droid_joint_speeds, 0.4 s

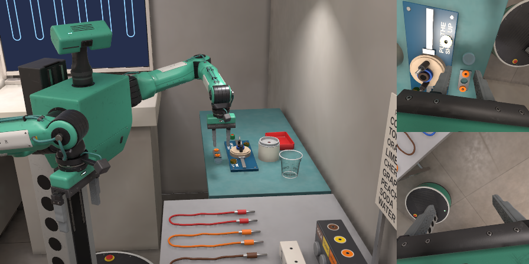R joints 12 109 1 106 112 -97 15, 423 -549 255, 0 0 -100, 0 -100 0, 110. L joints 101 65 -101 124 93 -87 -7, 466 300 82, 1 1 -100, -91 -41 -1, 42. Torso joints 567. Base. Camera 1022 -1252 812, -36 85 -38, 92 38 -2

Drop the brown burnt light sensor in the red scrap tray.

[0.01, -0.01, -0.01, 0.01, -0.01, 0.00, 0.00, 0.00, 0.02, 0.06, 0.08, -0.46, 0.07, -0.13, -0.52, 0.65, 0.005, 0.000, 0.000, 0.000]
